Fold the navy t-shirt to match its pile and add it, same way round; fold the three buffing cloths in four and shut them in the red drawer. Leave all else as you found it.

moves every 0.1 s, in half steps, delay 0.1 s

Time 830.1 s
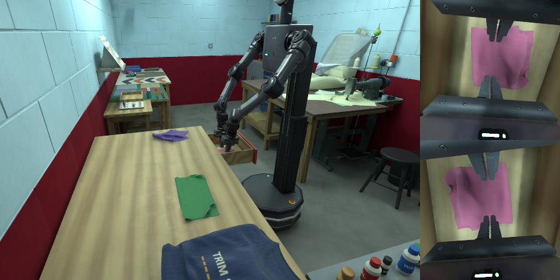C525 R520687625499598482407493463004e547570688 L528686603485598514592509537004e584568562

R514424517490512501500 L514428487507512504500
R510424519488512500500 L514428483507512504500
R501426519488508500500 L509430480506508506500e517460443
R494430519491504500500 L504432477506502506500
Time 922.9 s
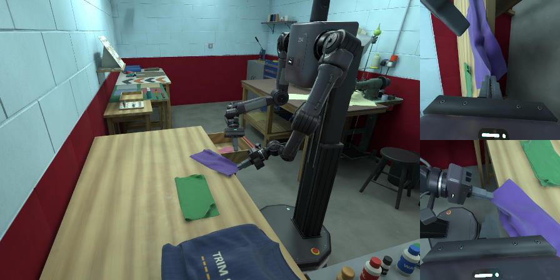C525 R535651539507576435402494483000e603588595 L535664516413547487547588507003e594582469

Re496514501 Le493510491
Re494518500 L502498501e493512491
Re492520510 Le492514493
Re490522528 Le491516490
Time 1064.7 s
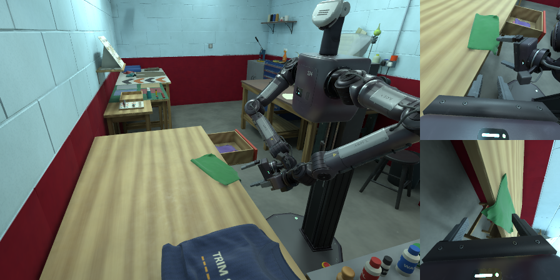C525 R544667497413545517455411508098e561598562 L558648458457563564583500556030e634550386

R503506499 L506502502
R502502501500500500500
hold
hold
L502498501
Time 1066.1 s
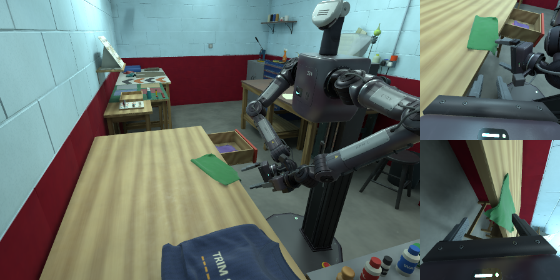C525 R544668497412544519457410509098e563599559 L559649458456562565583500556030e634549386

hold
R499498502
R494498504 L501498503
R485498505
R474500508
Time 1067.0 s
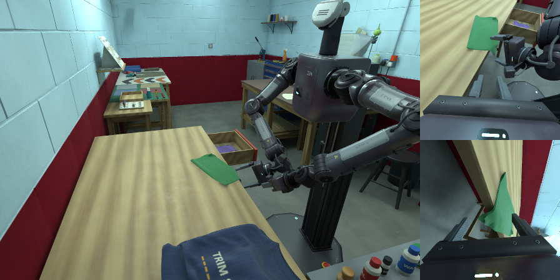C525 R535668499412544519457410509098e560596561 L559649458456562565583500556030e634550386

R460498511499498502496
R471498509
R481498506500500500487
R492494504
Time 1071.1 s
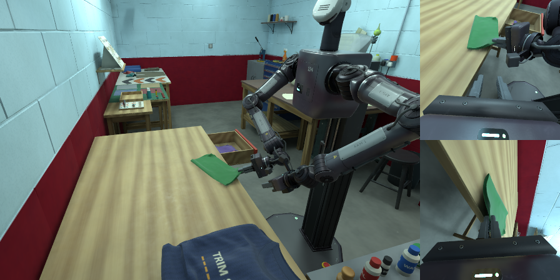C525 R534658499412544518457410509003e558590564 L559649458456562565583500556030e630547386

R501462503e501462498 Le473486503
R502458501e501460498 L501500503e473486505
R502456501e501460498 Le475486506
R501458503e501460498 Le476486506
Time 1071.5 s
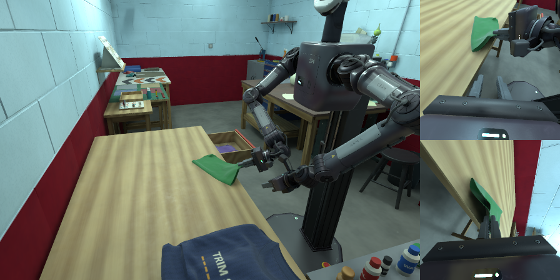C525 R534649499412544518457410509003e558581564 L559649458456562565583500556030e625544387

R501458503e501460498 Le476486508
R501460503e501460498 Le476486508
R501462503e501460496 Le478488509
R501464503e501464496 L502498501e482488508
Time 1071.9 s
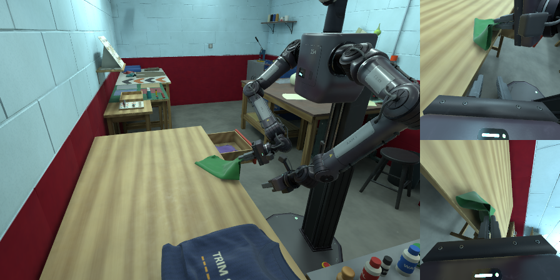C525 R534640499412544518457410509003e558572564 L559649458456562565583500556030e620540388

R504468501e501468498 Le484490509
R502472501e501474498 Le487492508
R501476503e501480498 Le490494505
R501482503e500486500 L503496503
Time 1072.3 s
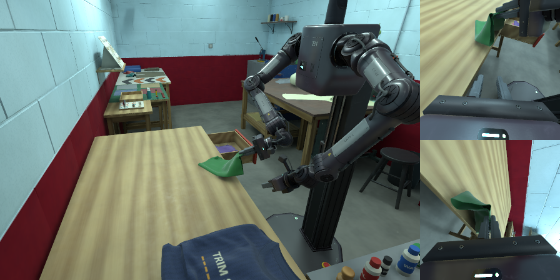C525 R534633499412544518457410509003e559565563 L559649458456562565583500556030e617538390

R501490503e499490497
hold
L501498503
hold
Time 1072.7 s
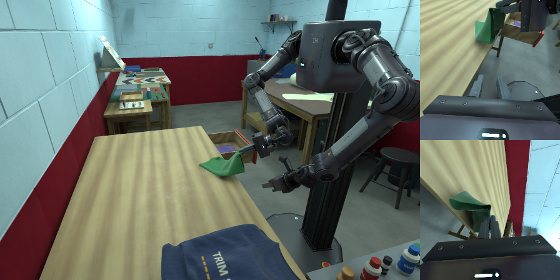C525 R534631499412544518457410509003e558563563 L559649458456562565583500556030e616537391

hold
R501492504499500496500
R495486507498498489500
R490478509496496482500
R487470512496494475500
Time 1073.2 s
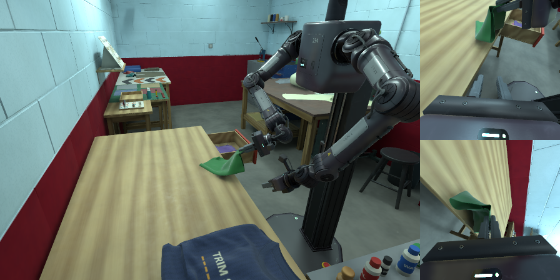C525 R534630500414547517453412509003e558563566 L559649458456562565583500556030e616537391

R486466514496492469500
R485464514496492469500
R485460512496492469500
R485460512494492468500
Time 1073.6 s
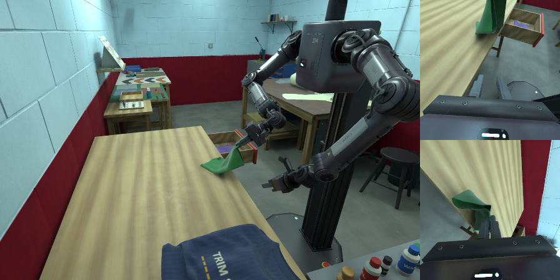C525 R530623502426566511435425508003e560565582 L559649459456562565583500556030e616537391

R485462512494494470500
R485464514497494473500
R487472512499496480500
R492482510498498489500
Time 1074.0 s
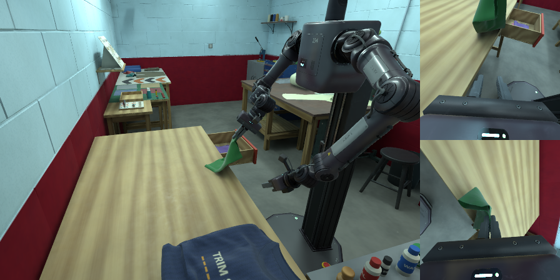C525 R527615504443582505419442506003e577577588 L559649459456562565583500556030e616537391

R496490505
hold
R499498502500500500500
hold
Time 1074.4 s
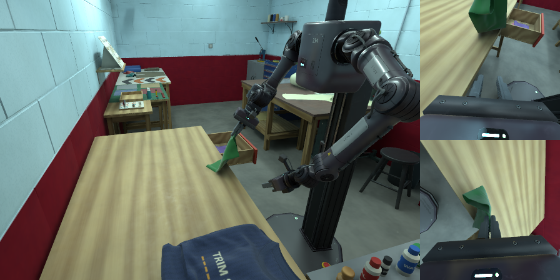C525 R526613505447585504416447506003e582580586 L559649458456562565583500556030e616537391

hold
hold
hold
hold
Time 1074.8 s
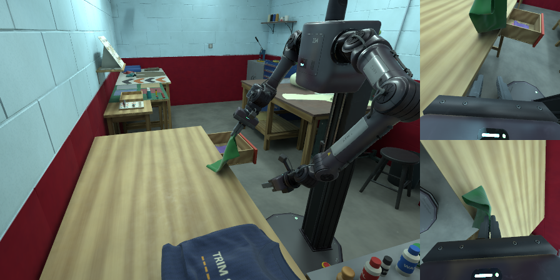C525 R526613505447585504416447506003e582580586 L559649458456562565583500556030e616537391

hold
L502494505502496501500
L505490510503492503500
L506484519504488506500
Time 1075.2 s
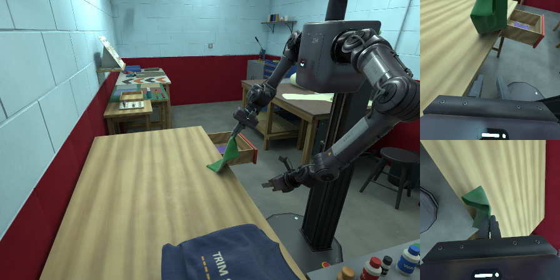C525 R525613505447585504416447506003e582580586 L559648459454561565582500558030e616537391

R503498503 L503478527506480508503
L502472535509474510500
L500468540510470512505
L495466543510466512500
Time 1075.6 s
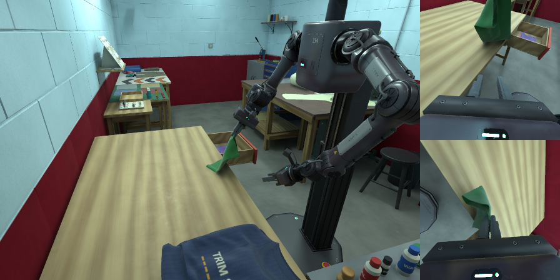C525 R526613505447585504416447506003e582580586 L559643465441554560571501570035e619539391

L488466545512466513500
L484468545510466514500
L481470546508466513500
L475472546505466515500
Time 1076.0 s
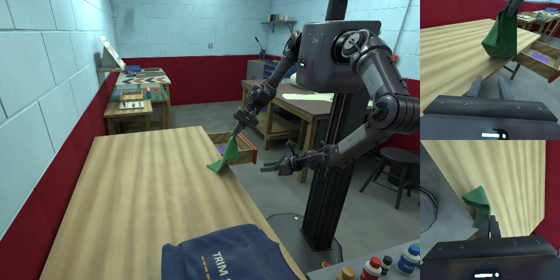C525 R526613505447585504416447506003e582580586 L556636475422543546551501586035e620548395

L469472546505466515504e486570550
L462472548505466515500
L459474549503468514505
L460478545504470512500
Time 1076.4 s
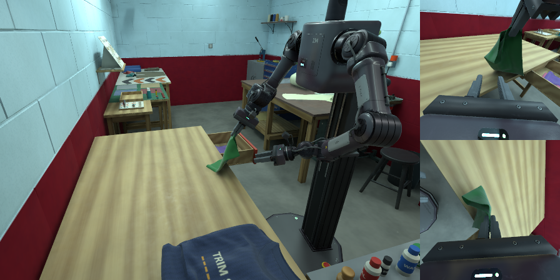C525 R526613505447585504416447506003e582580586 L548631484409533525527501596035e618563406

L468482537503476510500
L478488526502484507500e508536548
L486492514501490504500e513522530
L495496507e507512515
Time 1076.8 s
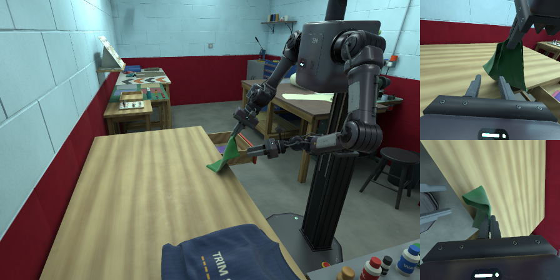C525 R526613505447585504416447506003e582580586 L542627491404526511511500599040e618575419

hold
L502498501500500500500
hold
hold
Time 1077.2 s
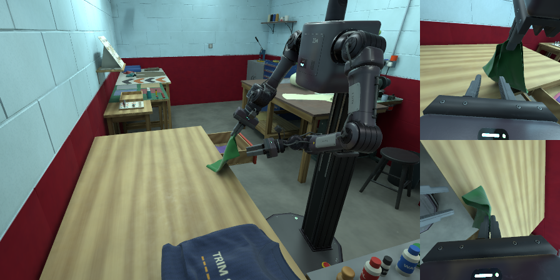C525 R526613505447585504416447506003e582580586 L541627492404526510510500599040e619577421

L501500504499498502500
L498500506501496503500e510508514
L495502507501494503500e516514521
L493502508501490504503e513518528
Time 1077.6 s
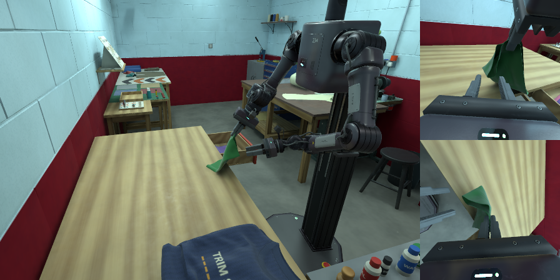C525 R526613505447585504416447506003e582580586 L540627492403525508508500600040e620577422

L488504509500488506500e510522538
L485504507500488506500e509520539
L481504506500488506500e507518541
L480504503501488504500e507516541
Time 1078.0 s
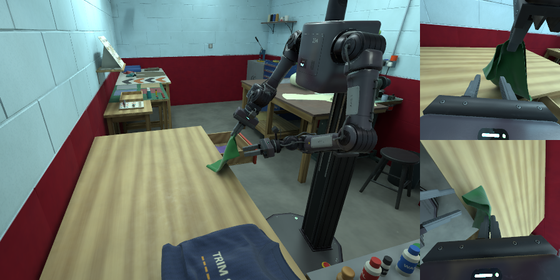C525 R526613505447585504416447506003e582580586 L537628494402521499499500600043e623582430

L478506501499490504500e509514533
L476506502e511510527
L472504501501498503500e508506520
L471504498501498503500e498504516
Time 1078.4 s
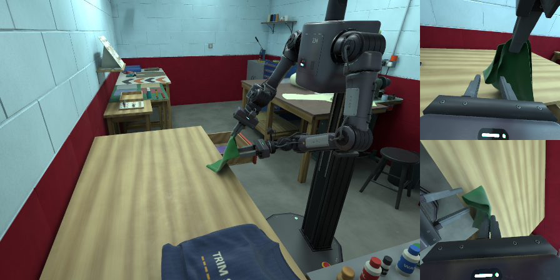C525 R526613505447585504416447506003e582580586 L532630494402518494494500600043e625585438

R502500501 L478504496
L485500499
hold
hold
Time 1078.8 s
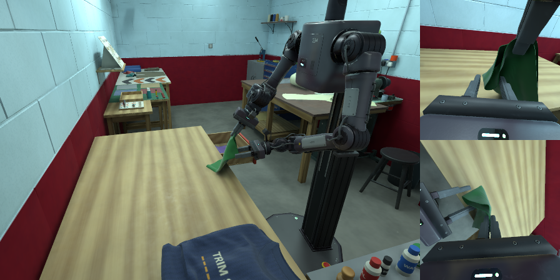C525 R526613505447585504416447506003e582580586 L527631494402517493493500600043e624585440

L503500499500500500486
hold
L502498501
hold
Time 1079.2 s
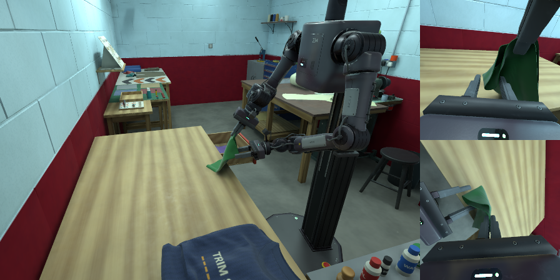C525 R526613505447585504416447506003e582580586 L527631493402517493493500600043e624585440

hold
hold
L502500501500500500490
L502500501500500500490
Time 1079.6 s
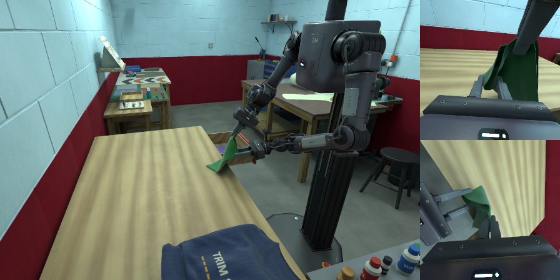C525 R526613505447585504416447506003e582580586 L527631494402517493493500600022e624585440

L502498501500500500495
hold
hold
hold
L502500501499500502493
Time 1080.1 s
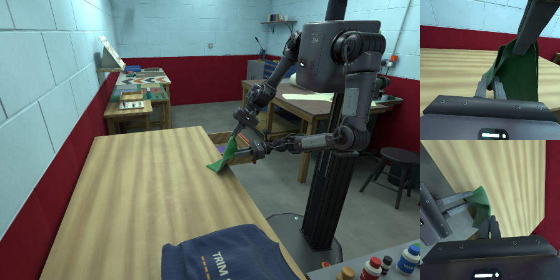C525 R526613505447585504416447506003e582580586 L527631494402518493493500600014e624585440

L502500501499500502493
hold
L503500499500500500495
hold
hold
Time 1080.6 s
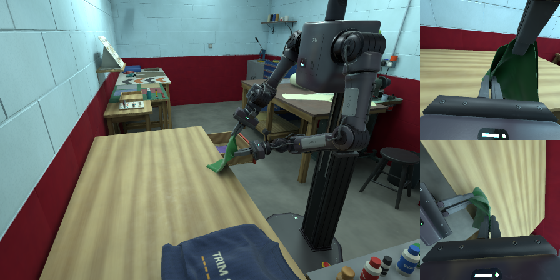C525 R526613505447585504415447506003e582580586 L527631494402517493493500600004e624586440

hold
hold
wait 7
Re505506485
hold
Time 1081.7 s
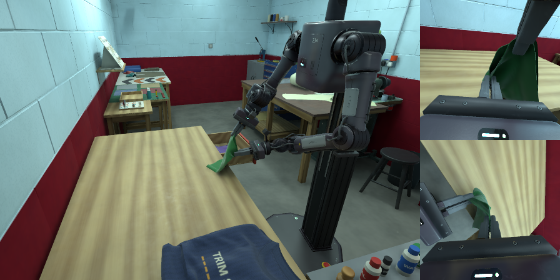C525 R526613505447585504415447506003e582580586 L527631494402517493493500600003e624585440

Re508508477
hold
Re508506473
Re507506469
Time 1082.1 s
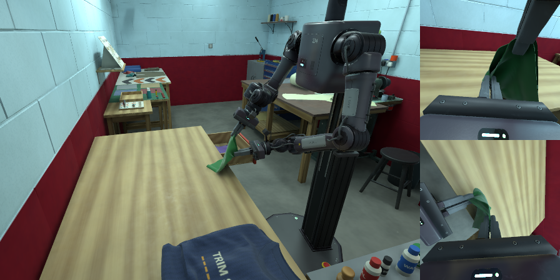C525 R526613505447585504415447506003e583581582 L527631494402517493493500600003e624586440

hold
R502498501499500497500 L503498499499502497500
R501498503495498496500 L503496497499506496500
R501498504492496497500 L506496496500510494500
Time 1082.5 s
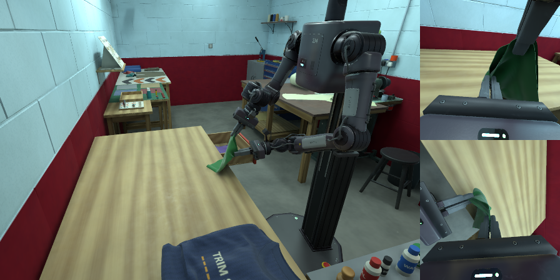C525 R525613505448585503415448506003e585582578 L527630493402518494494500600003e624585439

R501498504491494497500 L506494494498514493500
R501496504487492495500 L507492492497520490500
R501498504485492495500 L505492491498524489500
R500498506483492494500e499496521 L508490490498524489500
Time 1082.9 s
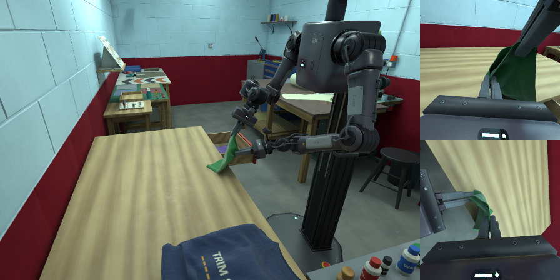C525 R525613506451587493413451506003e586583582 L528629492403524506507501600003e624582429

R498498506484492492500 L508490490497524486500
R498496506484492492500 L508490490497524486500
R501496504483492494500 L508490490496524488500
R500496506483492494500 L510490491498526489500
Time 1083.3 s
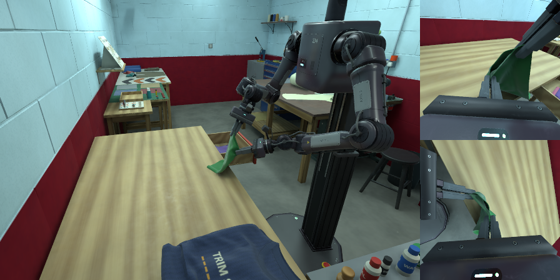C525 R525613506457588479410457506003e587582586 L529626490408533523525502597003e623573415

R500496506483492494500 L510490491497526486500
R501496504483492494500 L508490490497524486500
R501494504485492495500 L508490490494524487500
R500494506489492496500 L507490492488526492500
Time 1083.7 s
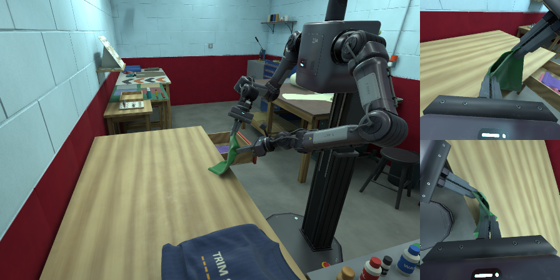C525 R525614506464586465407463504003e588581592 L530624489417541538543501590003e621563404

R500494506492494497500 L508490490483526494500e483454471
R498496506496496499500 L506488489480526497500
R500496506498496499500 L502488488477526498500
R500494506497496501500e491492514 L500488487477526500500
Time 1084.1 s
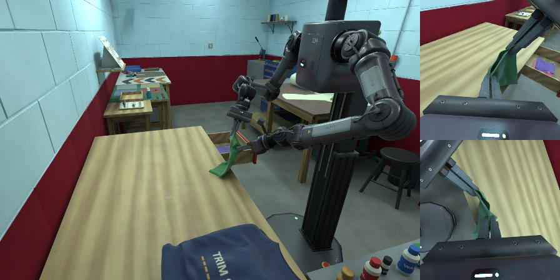C525 R525613506467585459406465502003e589581594 L530621488427549548560510580003e618553398

R500494506497498501500e489490517 L500488487477526500500
R499494508498498499500 L500488489477526500500
R501492509498496499500 L498486489477526500500
R502492507498496499500 L498486487477526500500
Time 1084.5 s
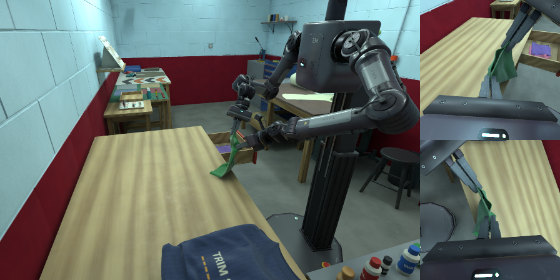C525 R525612506469584456406465500003e587579596 L530618486437557552574523564003e616547395

R499492508498496499500 L499484485475524498500
R499492508 L498482487475524499500
R500492511499498502500 L498482487475526499500
R500492511497496501500 L500482487475526499500
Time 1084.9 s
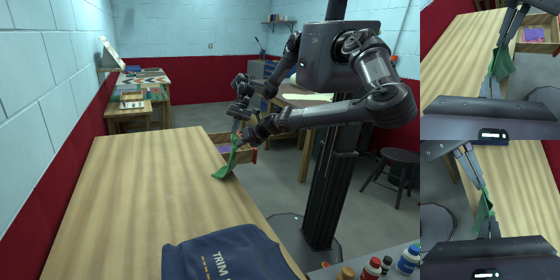C525 R526611506471584454406466497003e587579597 L529614485447567553584532544003e612542393

R500492511499496497500 L502478488477522498500
R500490513501494496500e476488502 L503474491480512495500
R498484516502492494500e463480508 L503470492484504490500
R497476520503492492500e451470512 L503466499488498487500
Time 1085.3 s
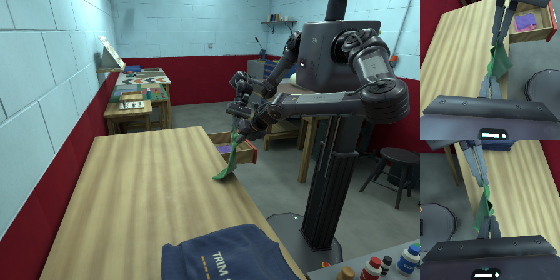C525 R526608506475583450406467493003e585578597 L529609484456575549590535527003e608539393

R496468524503490491500e441462515 L501462503488494487500
R494462528504490489500e438450520 L502456507488492487500
R492456529504490489500e434436530 L505452510488492487500
R491452531503490491500e434424536 L504452512488492487500
